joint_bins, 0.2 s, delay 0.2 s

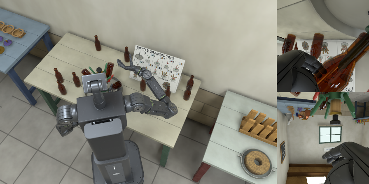R joints -5 47 4 128 -49 26 -24, 474 -200 402, 74 26 62, -2 93 -37, 81, tips 12 -7 104, 17 86 105, 3 86 105, -10 86 102, -23 84 88. L joints 10 21 -62 112 -25 -18 -86, 414 -104 160, 88 -37 30, 15 81 56, 43, tips 13 -10 105, 18 -65 105, 4 -66 105, -10 -67 102, -23 -65 92. Torso joints 708. Base. Camera -671 -94 1727, 53 -9 -84, -19 -98 -1

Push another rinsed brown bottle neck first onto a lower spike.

128 128 128 128 128 128 128 255 128 128 128 128 128 128 128 128 128 128 128 128 128 128 128 128 128 128 128 128 128 128 87 128 128 128 128 128 128 128 128 128 128 128 128 128 128 128 128 128 128 128
